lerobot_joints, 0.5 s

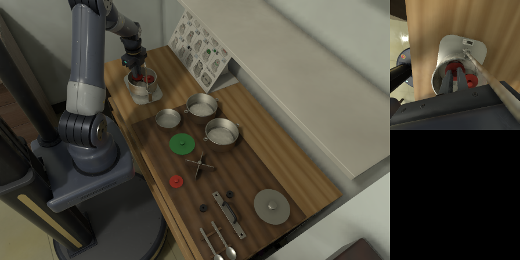R joints -49 42 89 0 48 114, 358 346 67, 0 1 -100, 91 43 1, 12. Torso joints 453. Base. Camera 69 -564 907, 35 48 -80, 86 -51 7
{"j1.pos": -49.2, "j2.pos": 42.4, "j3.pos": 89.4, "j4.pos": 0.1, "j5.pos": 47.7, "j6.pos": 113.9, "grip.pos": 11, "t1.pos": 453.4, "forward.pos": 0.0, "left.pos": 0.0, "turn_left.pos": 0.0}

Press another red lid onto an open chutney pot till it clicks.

{"j1.pos": -49.2, "j2.pos": 44.7, "j3.pos": 89.7, "j4.pos": 0.1, "j5.pos": 45.1, "j6.pos": 113.9, "grip.pos": 0, "t1.pos": 453.2, "forward.pos": 0.0, "left.pos": 0.0, "turn_left.pos": 0.0}
